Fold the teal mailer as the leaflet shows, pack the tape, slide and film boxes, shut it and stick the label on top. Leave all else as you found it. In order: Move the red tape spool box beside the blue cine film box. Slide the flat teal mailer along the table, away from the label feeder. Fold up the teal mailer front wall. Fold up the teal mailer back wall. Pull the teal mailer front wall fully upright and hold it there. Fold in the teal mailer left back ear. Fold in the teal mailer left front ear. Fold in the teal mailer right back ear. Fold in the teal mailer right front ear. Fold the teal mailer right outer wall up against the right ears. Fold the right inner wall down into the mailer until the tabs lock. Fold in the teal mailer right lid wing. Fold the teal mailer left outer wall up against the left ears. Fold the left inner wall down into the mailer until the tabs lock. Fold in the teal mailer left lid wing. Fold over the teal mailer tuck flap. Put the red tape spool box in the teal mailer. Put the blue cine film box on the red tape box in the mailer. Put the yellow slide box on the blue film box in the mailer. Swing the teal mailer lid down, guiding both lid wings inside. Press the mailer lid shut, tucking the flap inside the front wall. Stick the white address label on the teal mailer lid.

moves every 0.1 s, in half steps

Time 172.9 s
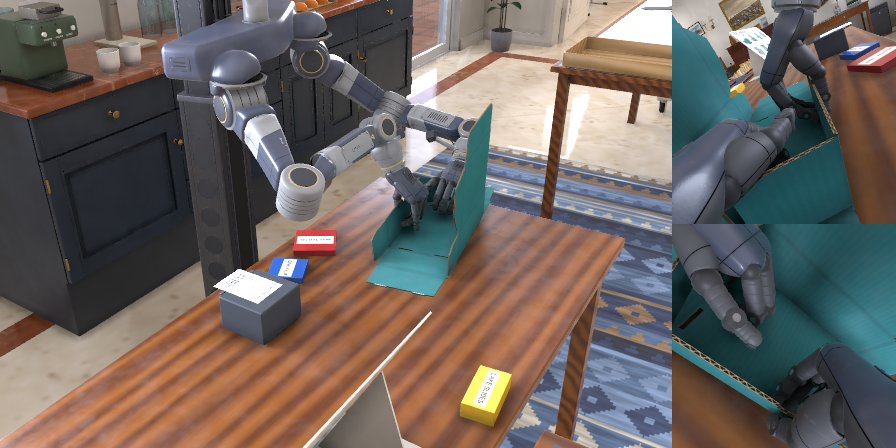C529 R535708630481598509589521460004t516533624i522552624m504553624r488552621l472589609e476662572 L558712648467590471521537591000t560407584i523442616m505439621r488443615l469444603e535680744

Rt500488500i500516501m500515501r500518501l500510496
Rt499488500r499516500l501506498
R500502500t499492500i500511500m500510500r500512500l500504498
Rt500499500m500504500l500499500
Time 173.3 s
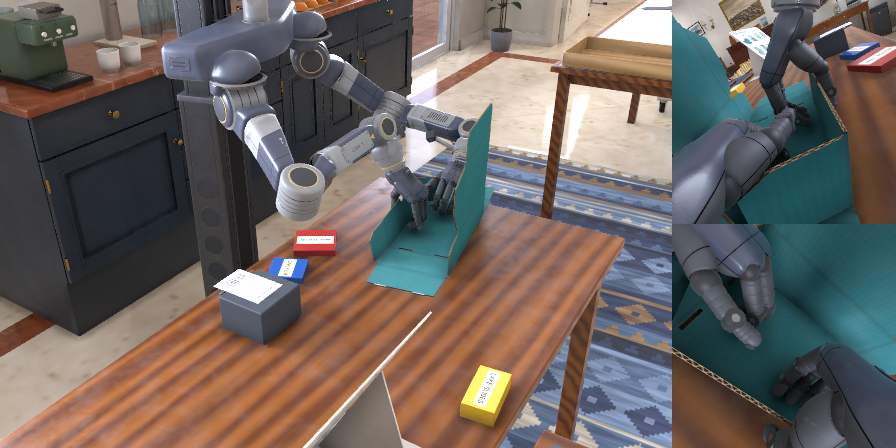C529 R536708629481598509589520460031t515522624i522567625m504567625r487568621l472596607e476662572 L558712648467590471521537591000t560407584i523442616m505439621r488443615l469444603e535680744

Rt500503500l500499500
Rl500499500
Rl500499501
Rl499499500
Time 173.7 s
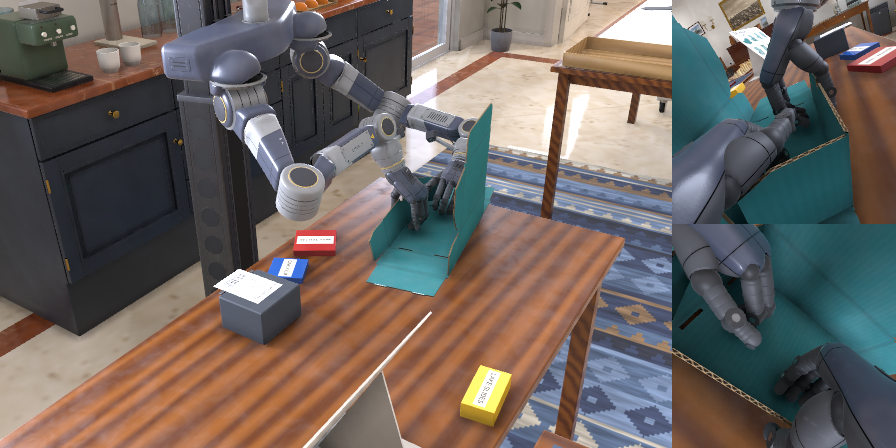C529 R535708630481598509589520460030t515524624i522569625m504569625r488570621l473591609e476662572 L558712648467590471521537591000t560407584i523442616m505439621r488443615l469444603e535680744

R503502501
R504502500l500495500
Rt500501501l500493501
Rl500495501
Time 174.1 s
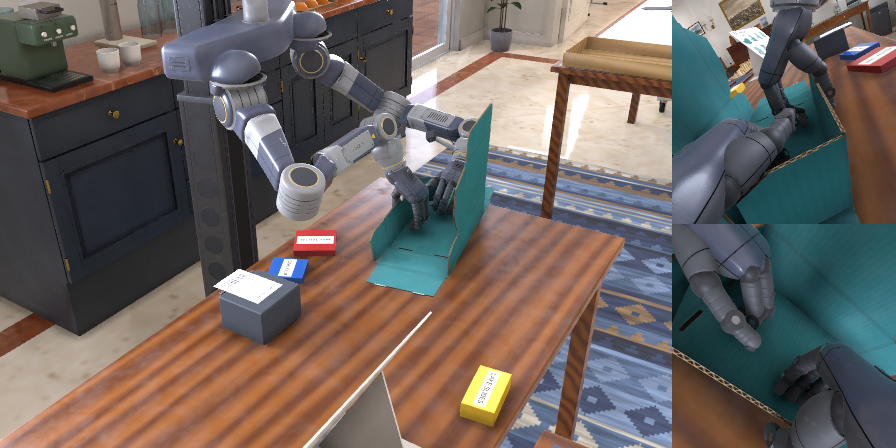C529 R536707630481598509589520460030t515524624i522569625m504569625r488570621l472585609e476662572 L558712648467590471521537591000t560407584i523442616m505439621r488443615l469444603e535680744

Rl500495500
Rl500495500
Rl500494500
R509504496l500492500
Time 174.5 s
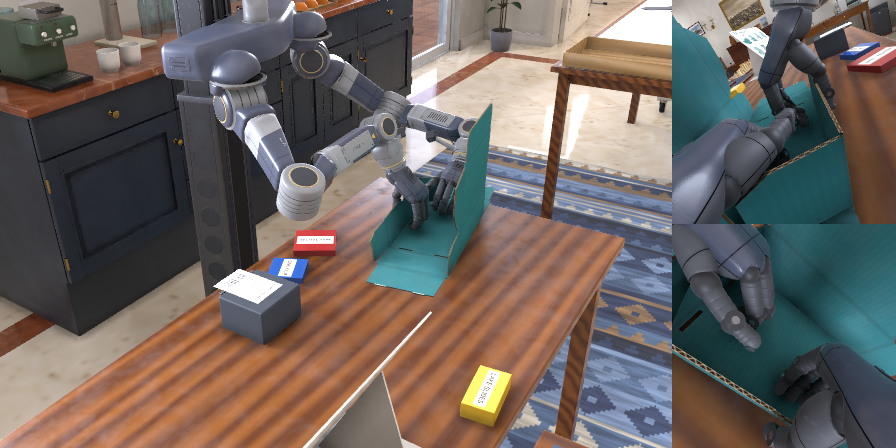C529 R536707630481598509589520460029t515524625i522569625m504569625r488570621l472579609e476662572 L558712648467590471521537591000t560407584i523442616m505439621r488443615l469444603e535680744

R518504492
R516502493
R509502496t501501499
L495534502506500504500
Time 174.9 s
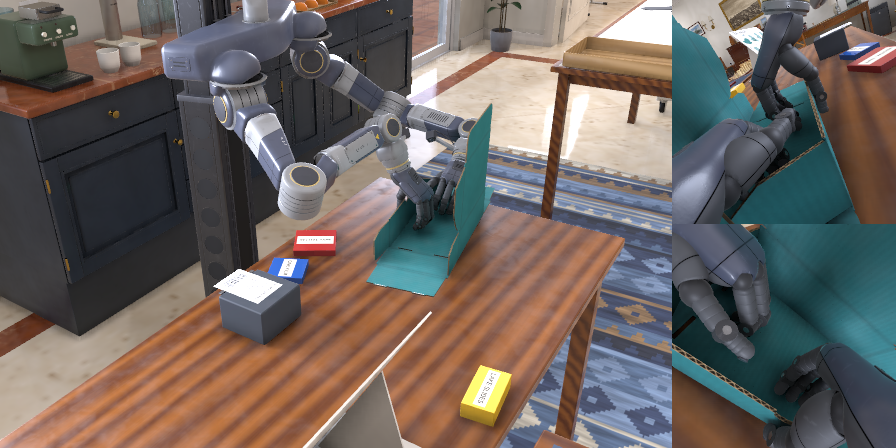C529 R539708628481598509589521460030t515523625i522569625m504569625r488570621l472572609e476662573 L558712648467590471521537591000t560407584i523442616m505439621r488443615l469444603e535680744

L495534502503500503500e498502501
L494534505501500502500
L494534505501502502500
Rt500503499 L495534504503502501500
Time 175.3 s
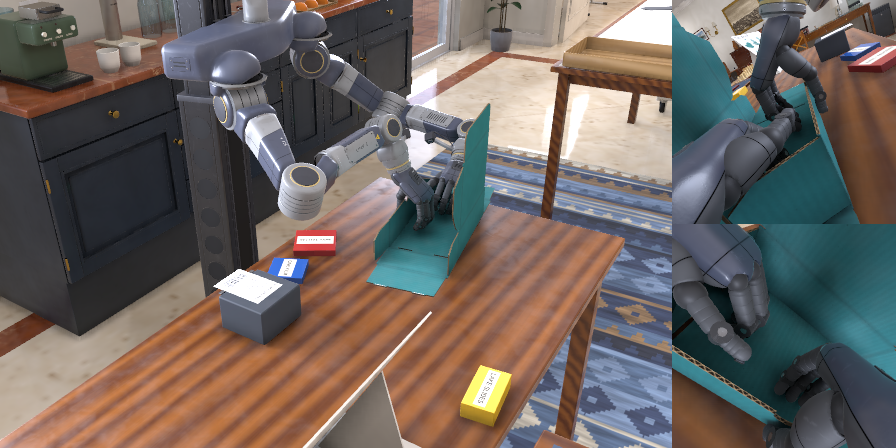C529 R539708628481598509589521460031t515523624i522569625m504569625r488570621l472572609e476662573 L558712648468589468521540589000t560407584i523442616m505439621r488443615l469444603e534680745

R500502500
R495500502t500504499
R487500506t500504500
R482498508
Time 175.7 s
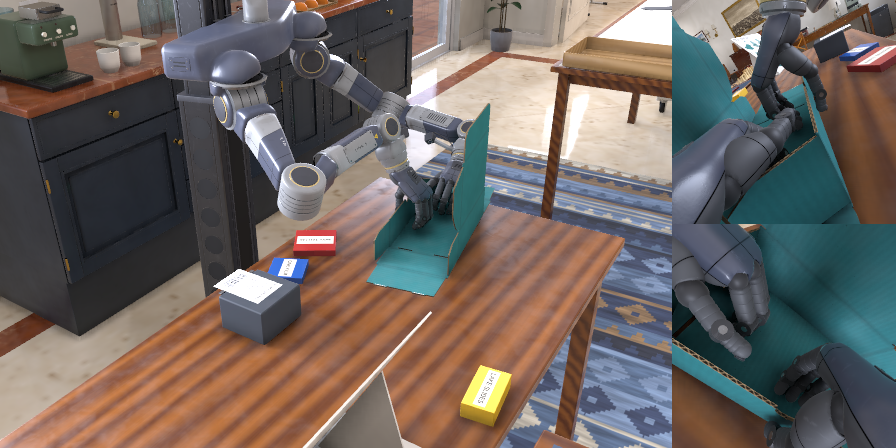C529 R537707629482598509589520460028t515526624i522569625m504569625r488570621l472572609e476662572 L558712648469589467522540589000t560407584i523442616m505439621r488443615l469444603e534681745

R480498509t500499500
R487500506t500498500
hold
hold
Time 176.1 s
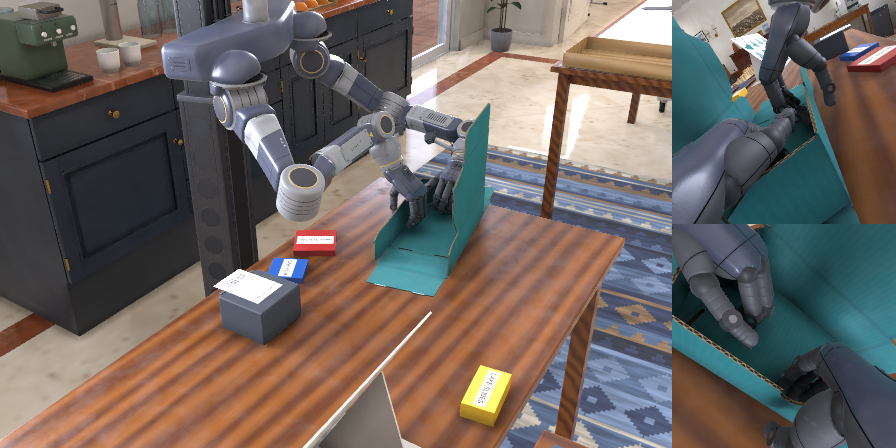C529 R535706630482598509589520460029t515525624i522569625m504569625r488570621l472572609e476662572 L558712648469589467522540589000t560407584i523442616m505439621r488443615l469444603e534681745

R500474500e509478496
R501444497e515464493
R500428489499494498500e505460487
R491428475499486494500e480464476
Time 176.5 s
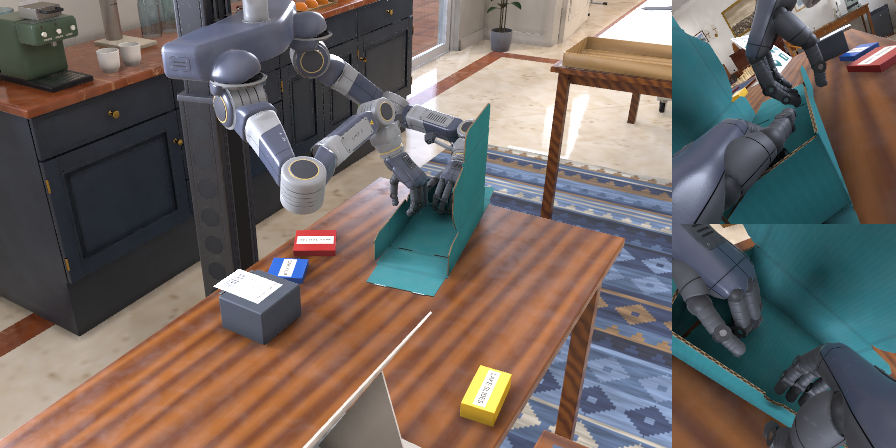C529 R535698630482598508589520460029t515525624i522569625m504569625r488570621l472572609e477657571 L558712648469589467522540589000t560407584i523442616m505439621r488443615l469444603e534680745

R477444440498472486500e420480455
R463462409497460479500e359500445
R457472395496452476500e323516459
R458476392496450476500e318524486
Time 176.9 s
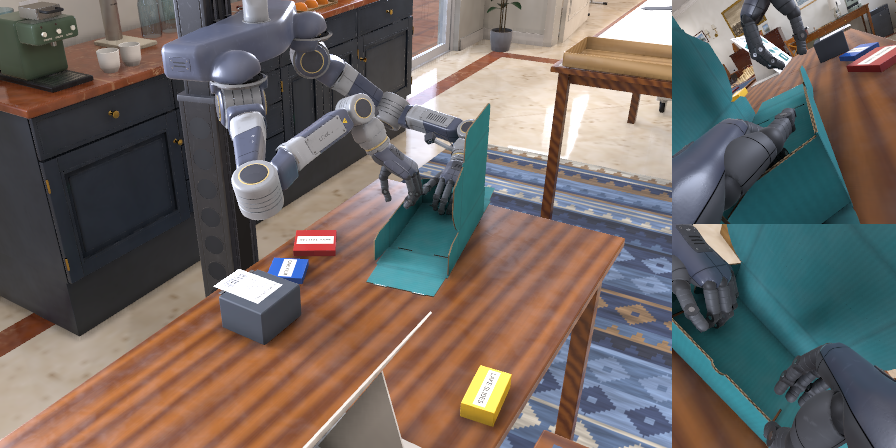C529 R528686612495600503599506487029t515525624i522569625m504569625r488570621l472572609e450656561 L558712648469589467522540589000t560407584i523442616m505439621r488443615l469444603e534681745

R469484389498450477500e338526510
R486492386499450478500e381530523
R504504382501450482500
R519514382502450486500
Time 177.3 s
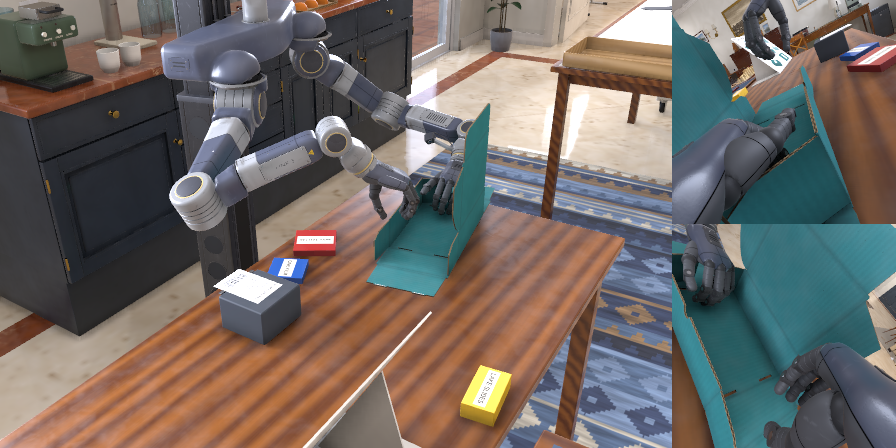C529 R525683587510599504597490523029t515525624i522569625m504569625r488570621l472572609e425663565 L558712648469589467521540589000t560407584i523442616m505439621r488443615l469444603e534681745

R525520385503450488500
R526522394504452489500
R522518409502460490500
R517514426501470493500
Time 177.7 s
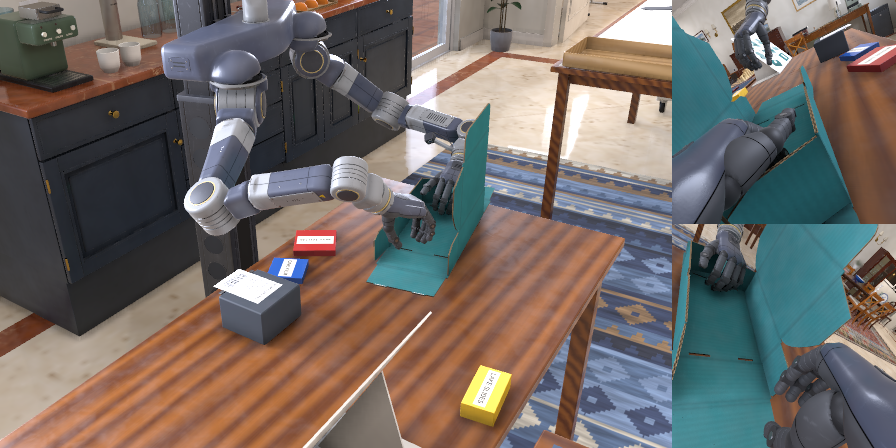C529 R530687567515598511584481551029t515525624i522569625m504569625r488570621l472572609e434665564 L558712648469589467521540589000t560407584i523442616m505439621r488443615l469444603e534681745

R510510458498482496500
hold
hold
hold
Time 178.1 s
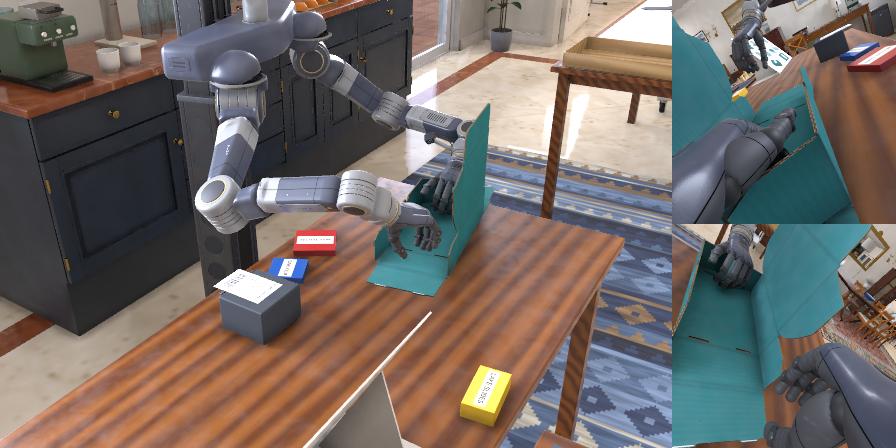C529 R532688559516598513577479560029t515525624i522569625m504569625r488570621l472572609e438663563 L558712648469589467521540589000t560407584i523442616m505439621r488443615l469444603e534681745

Ri500501501
Rt515504501i500512501m500505502r500501500
Rt539524493i502536497m500522504r499513502l499504500
Rt549544477i503554486m500555497r497540499l495518497
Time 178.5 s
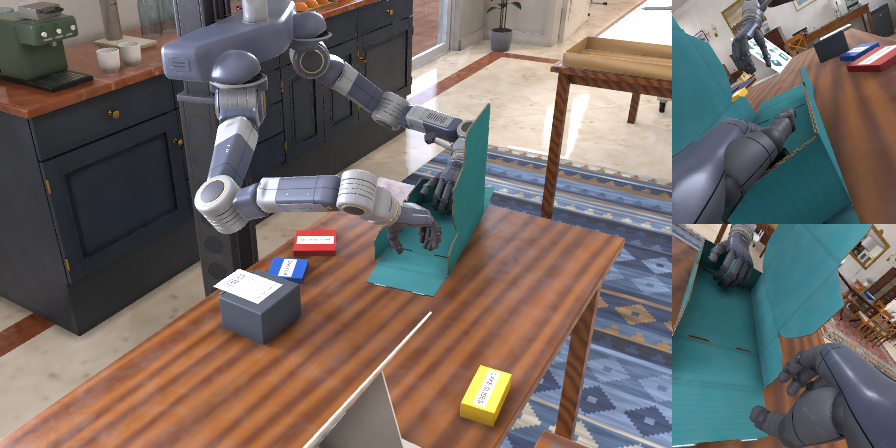C529 R532688559516598512577480560037t545538622i523595625m504585629r487579623l471575609e438663563 L558712648469589467521540589000t560407584i523442616m505439621r488443615l469444603e534681745

Rt534558461i504556473m500568482r496554490l491532490
Rt500558456i503534479m500553476r496556474l491539481
Rt486537472m500523485l494529481
Rt490513491i501506494m500509491r500510492l499509494
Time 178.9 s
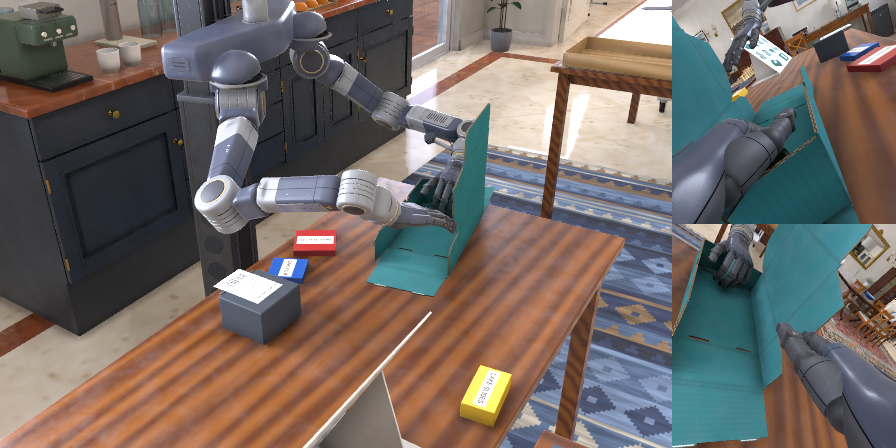C529 R532688559516598512577480560027t560602575i526640601m504648608r482642600l461618590e438663563 L558712648469589467521540589000t560407584i523442616m505439621r488443615l469444603e534681745

Rt497500502i501499500m500495504l500502498
Rt496492510i502488510m501449520r501473517l500491507
Rt489486515i502480516m501402499r505421511l506457513
Rt480481515i502478515m501408456r507403470l514425491
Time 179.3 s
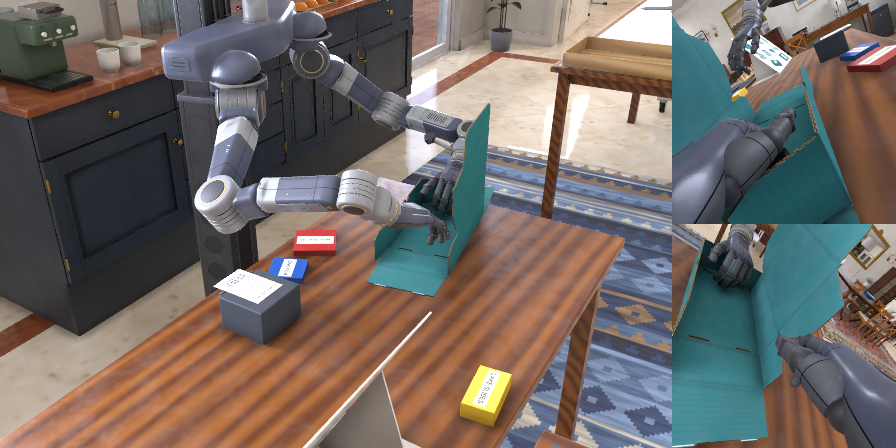C529 R532688559516598512577480560000t551591589i529625613m505567618r487579619l464585604e438663563 L558712648469589467521540589000t560407584i523442616m505439621r488443615l469444603e534681745

Rt480485508m501450443r505435443l515436461
Rt487491503i500493504r502479452l514471453
Rt494496501i500494503m500499489l505496472
Rt499498501i500495503m500500493r500500495l500499493
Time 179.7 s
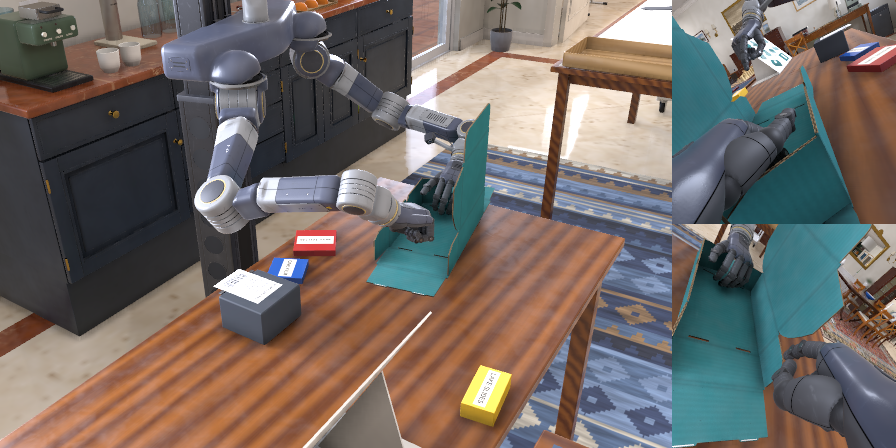C529 R532688559516598512577480560000t533579594i529612620m505540568r490537562l478537556e438663563 L558712648469589467521540589000t560407584i523442616m505439621r488443615l469444603e534681745

R505506498500498500500r500501496l500500497e505490496
R522524486500490500500t500499500
R541544470500482500500
R560560468497476499500
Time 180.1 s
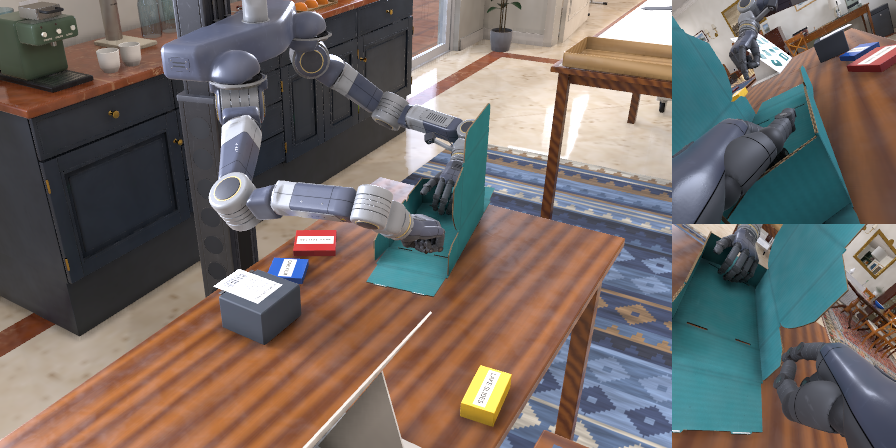C529 R536692556515598514573479565000t533578594i529610621m505540564r490538559l478537555e445662563 L558712648469589467521540589000t560407584i523442616m505439621r488443615l469444603e534681745

R569566478493474494500
R559556513483482488500
R538540546478494481500e484530507
R499522555484502485500
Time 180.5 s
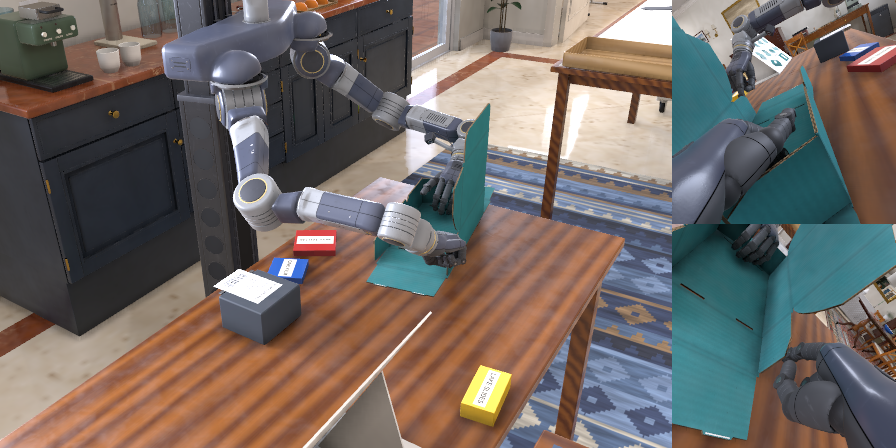C529 R549704559523597505562481577000t533578594i529610621m505540564r490538559l478537554e456664565 L558712648469589467522540589000t560407584i523442616m505439621r488443615l469444603e534681745

R463510550494506492500
R454508549497510493500
R461510559498512490500
R475510566498512486500
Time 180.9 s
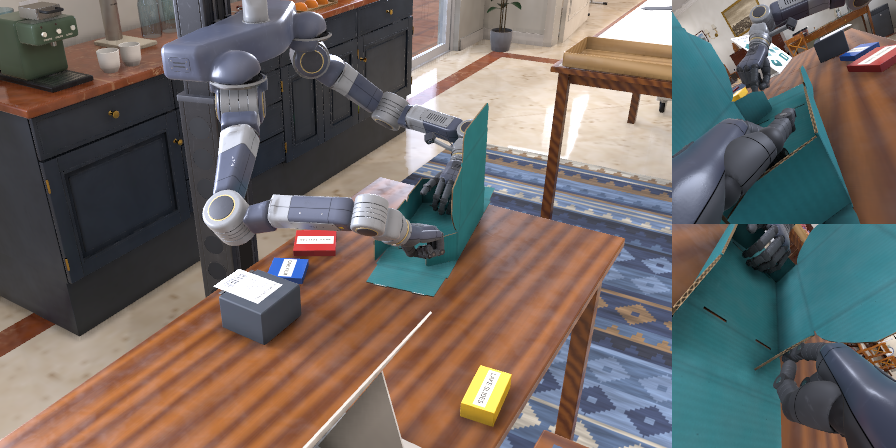C529 R540706570530595500566479572000t533578594i528610622m505540564r490538559l478537554e440674568 L558712648469589467521540589000t560407584i523442616m505439621r488443615l469444603e534681745

R490510570497512484500e447542533
R509510568497514484500
R526510563498516481500
R542510549498514481500i500501499
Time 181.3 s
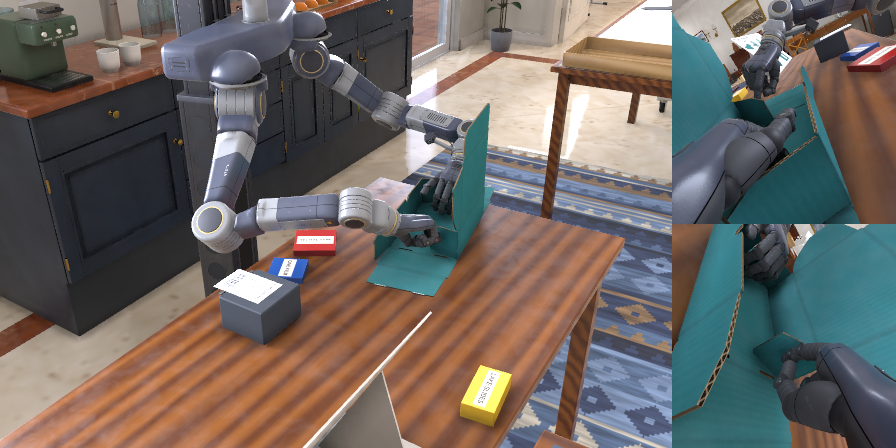C529 R544707584543590494570471565000t533578594i529609622m505540564r490538559l478537554e431684576 L558712648469589467521540589000t560407584i523442616m505439621r488443615l469444603e534681745

R551510534498512486500
R535508519499508492500
R511502506
R481488491500496504500
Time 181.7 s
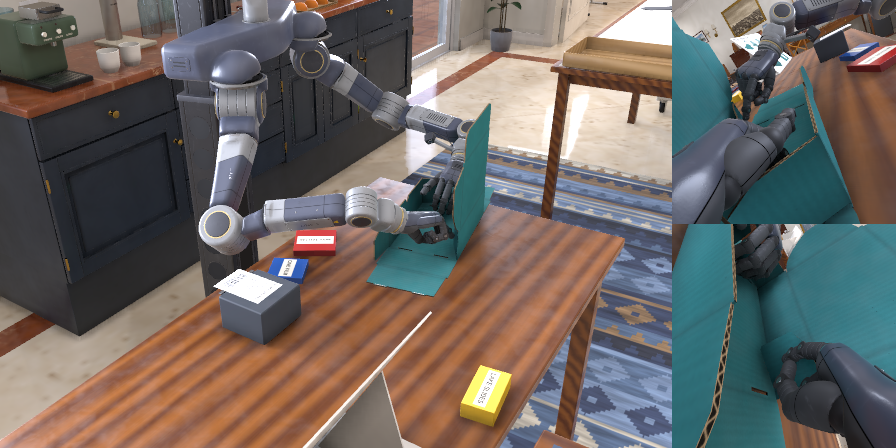C529 R549707587547588492572468562000t533578594i529609621m505540564r490538559l478537554e434687579 L558712648469589467522540589000t560407584i523442616m505439621r488443615l469444603e534680745

R458470475500490511500e482466471
R455454463502488514500e486452460
R459446457505488515500e496446458
R441452457509488516500
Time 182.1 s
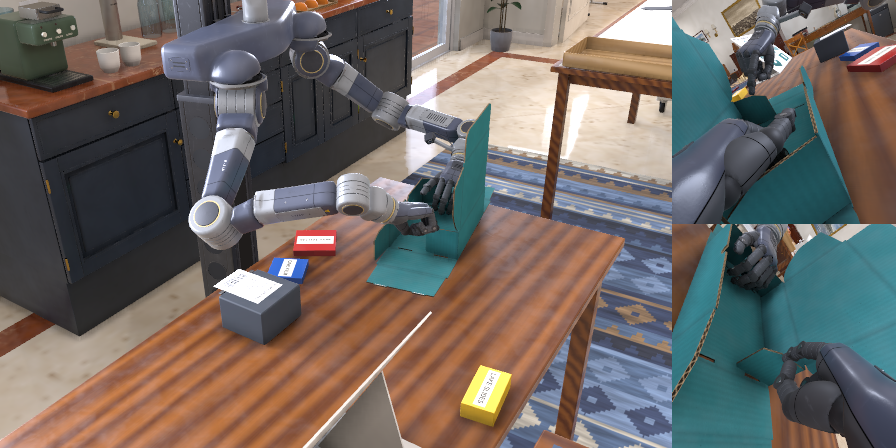C529 R539697579538592498569473567000t533578594i529610621m505540564r490538559l478537554e431679572 L558712648469589467522540589000t560407584i523442616m505439621r488443615l469444603e534681745

R415466457513486518500
R397476466515488518500
R389484478516490517500e443484504
R389496511511496510500e426500527
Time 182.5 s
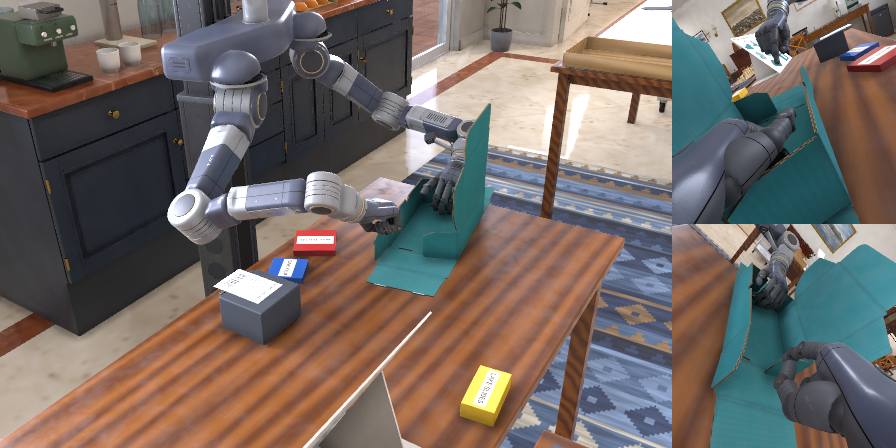C529 R516692573527596510567474570000t533578594i529610621m505540564r490538559l478537554e421674572 L558712648469589467522540589000t560407584i523442616m505439621r488443615l469444603e534681745

R395508541e417522553
R424536545503502501500e434538563
R457566531e461542559
R490584511500502500500e489538543
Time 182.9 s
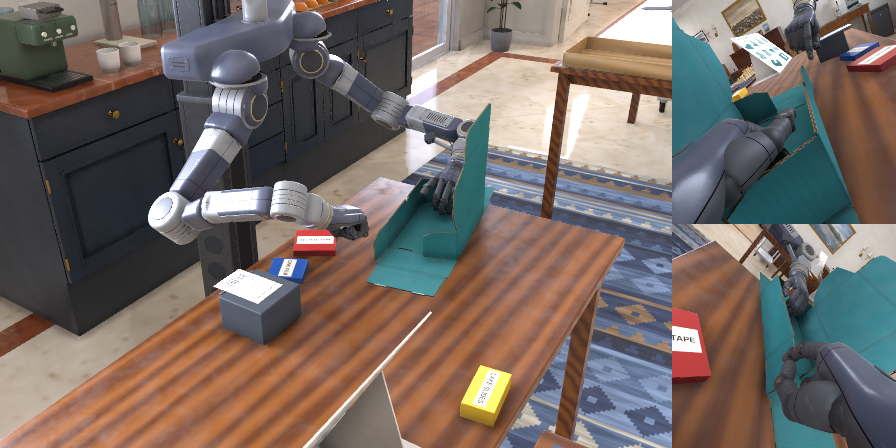C529 R501701581527596511567473569000t533578594i529610621m505540564r490538559l478537554e407682584 L558712648469589468522540589000t560407584i523442616m505439621r488443615l469444603e534680745

R512584497e508528523
R535560484499498503500
R554528478500496504500
R562508481502496505500
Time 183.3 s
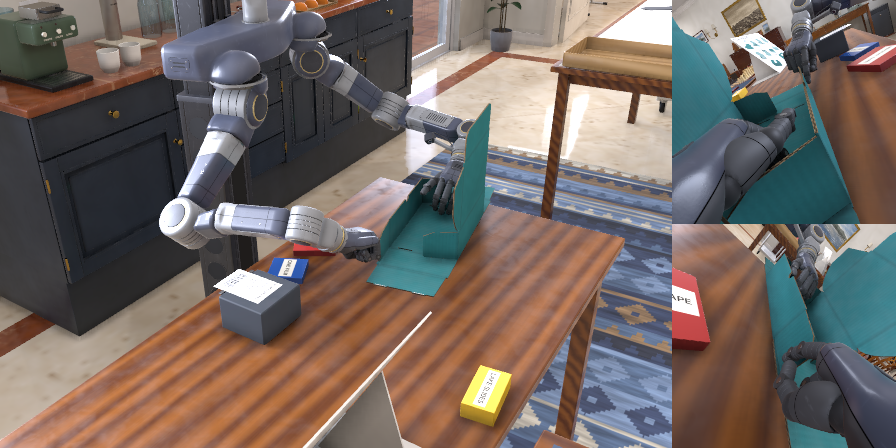C529 R510711578525596512567474570000t533578594i529610621m505540564r490538559l478537554e413685583 L558712648469589468522540589000t560407584i523442616m505439621r488443615l469444603e534681745

R566502490502496505500i500500501
R565500503501496506500i500500501e557474457
R565500517501494508500i499500500
R556498532503494507500i499501499
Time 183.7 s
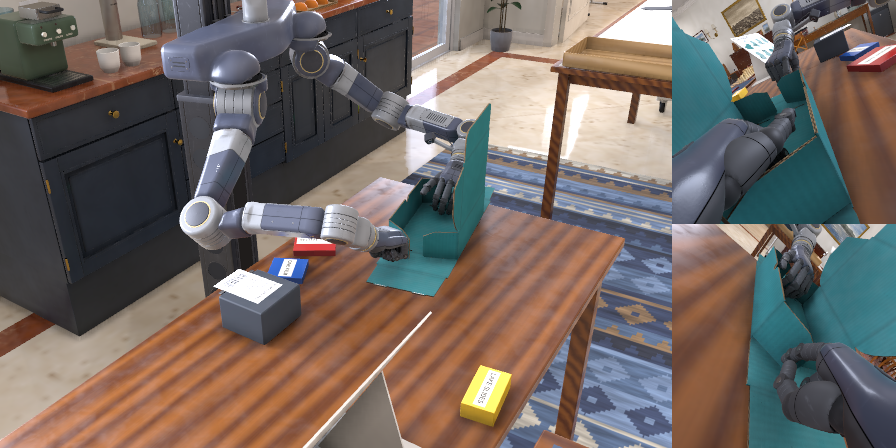C529 R523711579519597515565476572000t533578594i529608622m505540564r490538559l478537554e426680574 L558712648469589467521540589000t560407584i523442616m505439621r488443615l469444603e534680745

R548494542503494507500
R535492552503494507500
R523494560503494507500e526490490
R504498562503492507500
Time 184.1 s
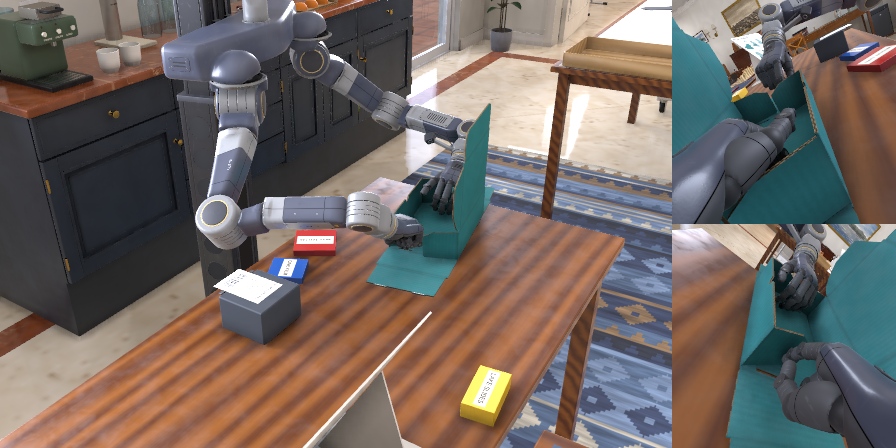C529 R529709591512598518563478575000t533578594i528609622m505540564r490538559l478537554e435678572 L558712648469589467522540589000t560407584i523442616m505439621r488443615l469444603e534680745

R489500558503494507500
R487502539502496505500i501502499
R497500512
R507490481499502498500
